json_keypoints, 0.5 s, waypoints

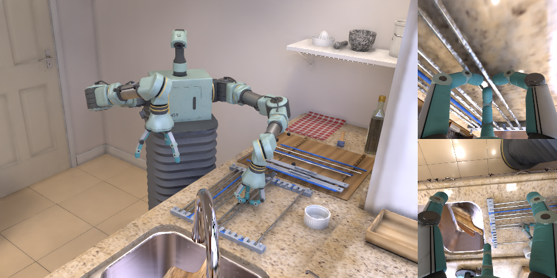R 548 -177 491, 0 1 -100, -5 100 1, 142, tips 0 -82 147, 71 41 147, -71 41 147. L 593 142 262, -10 -15 -98, 73 66 -18, 19, tips 0 19 133, 15 -8 133, -15 -9 132. Base. Camera 1805 -366 1128, -87 25 -42, 27 96 2
{"right": {"points": [548.3, -177.6, 611.0, 552.4, -257.9, 490.6, 544.3, -96.0, 491.4], "thumb": [0.0, -81.8, 146.7], "index": [70.7, 40.8, 146.7], "middle": [-70.7, 40.8, 146.7]}, "left": {"points": [605.5, 161.0, 379.6, 607.2, 155.3, 258.2, 578.8, 129.6, 265.2], "thumb": [0.0, 18.6, 132.6], "index": [14.7, -8.3, 132.6], "middle": [-14.5, -8.6, 132.1]}, "base": [0.0, 0.0, 0.000]}

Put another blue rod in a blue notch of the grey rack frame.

{"right": {"points": [548.1, -177.5, 611.1, 552.2, -258.0, 490.8, 544.1, -96.1, 491.4]}, "left": {"points": [603.6, 163.8, 406.2, 607.3, 159.9, 284.4, 575.8, 131.0, 292.1], "thumb": [0.0, 19.6, 132.6], "index": [17.1, -9.4, 133.0], "middle": [-17.4, -10.5, 132.6]}, "base": [0.0, 0.2, 0.000]}
